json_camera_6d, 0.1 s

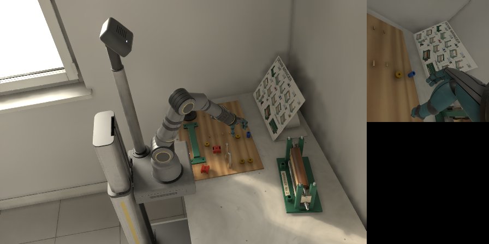R 283 46 1971, 18 77 61, 75 -51 42, 63, tips 12 1 105, 17 77 106, 3 77 106. Base. Camera 2283, -12 -73 -67
{"arm": {"position": [0.283, 0.046, 1.971], "rotation": [-0.637, -0.385, 0.668, 0.750, -0.509, 0.422], "gripper": 0.063, "thumb": [0.012, 0.001, 0.105], "index": [0.017, 0.077, 0.106], "middle": [0.003, 0.077, 0.106]}, "base": [0.000, 0.000, 0.000]}

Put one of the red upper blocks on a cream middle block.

{"arm": {"position": [0.254, 0.048, 1.994], "rotation": [-0.722, -0.314, 0.617, 0.666, -0.556, 0.497], "gripper": 0.063, "thumb": [0.012, 0.002, 0.105], "index": [0.017, 0.077, 0.106], "middle": [0.003, 0.077, 0.106]}, "base": [0.000, 0.000, 0.000]}
